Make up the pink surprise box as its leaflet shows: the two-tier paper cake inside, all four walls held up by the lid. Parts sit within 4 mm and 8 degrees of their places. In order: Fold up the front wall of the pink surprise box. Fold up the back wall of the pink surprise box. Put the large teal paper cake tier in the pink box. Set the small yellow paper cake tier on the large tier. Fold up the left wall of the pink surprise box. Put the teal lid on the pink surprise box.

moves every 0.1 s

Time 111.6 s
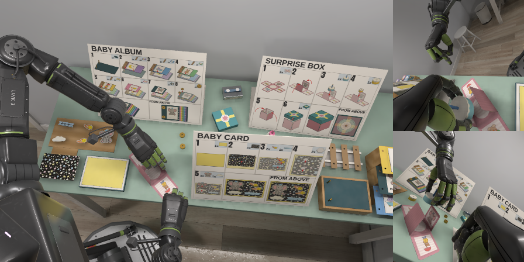C566 R479758309499586551513450585000t521544580i518545623m506544575r490540566l478538559e506726193 L457758345510599507438500578045t518484625i522425626m504424626r487385619l470394601e380670382

L491496515501496501500e481503498
L490495516501496500500e479502497
L490495515500496500500
L490496514500496500500
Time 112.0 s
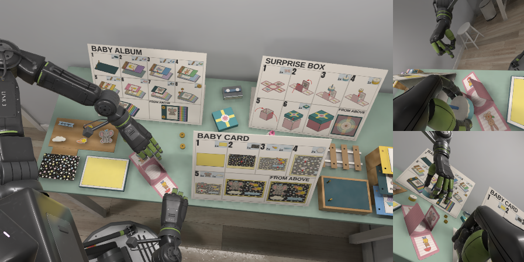C566 R479758309499586551513450585000t521544580i518545623m506544575r490540566l478538559e506726192 L453756352509599508433500574045t518484625i522425626m504424626r487385619l470394601e370673381

L490497513500496500500e478510495
L490497511500496500500e480511494
L491497508501496500500e481515494
L492498506501497501500e482520494
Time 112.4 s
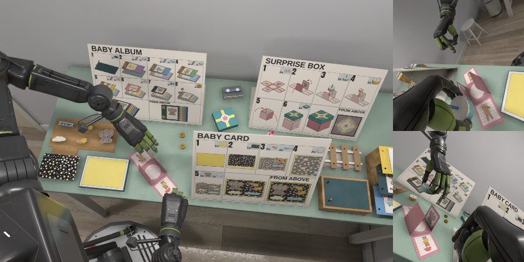C566 R479758309499586551513450585000t521544580i518545623m506544575r490540566l478538559e506726192 L448755357509599509428500570045t518484625i522425626m504424626r487385619l470394601e360679378

L493499504500497501500e483525493
L494501502500498500500e483536490
L495500500500499500500e485544488
L497499499500499500500e489547486
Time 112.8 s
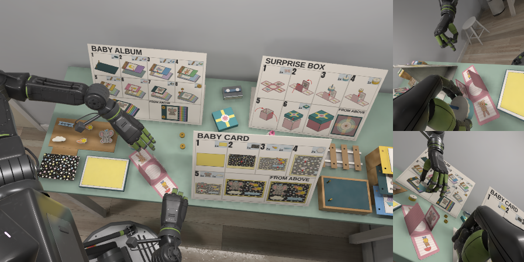C566 R479758309499586551513450585000t521544580i518545623m506544575r490540566l478538559e506726193 L446756359508599509426500568045t518484625i522425626m504424626r487385619l470393601e353695374

L498500499501499500500
L498500500e499489502
L499499498e504463510
L501501495
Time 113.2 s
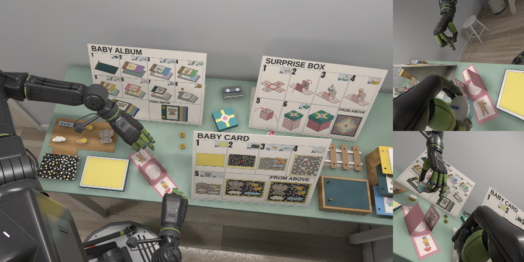C566 R479758309499586551513450585000t521544580i518545623m506544575r490540566l478538559e506726192 L446756359508599510426500567045t518484625i522425626m504424626r487385619l470393601e352694374

L501501495e501503500
L501500496e497522495
L501500495e503501501
L502500495e508476508
